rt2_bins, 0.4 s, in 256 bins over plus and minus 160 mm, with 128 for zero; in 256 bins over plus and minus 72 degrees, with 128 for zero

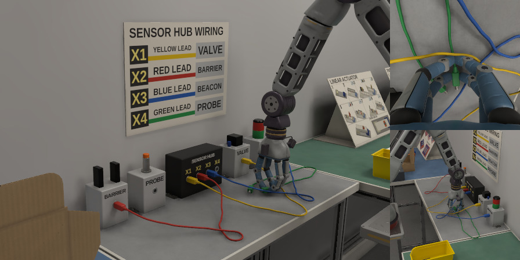R 711 77 17, 1 4 -100, -99 10 0, 0, tips 19 -6 148, 18 5 148, -18 14 146, -18 -12 146. Camera -12 1177 513, 67 -70 -24, -72 -69 1

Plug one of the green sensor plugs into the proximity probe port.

0 128 128 131 128 128 128 255 128 137 121 128 116 117 128 116 119 128 140 119
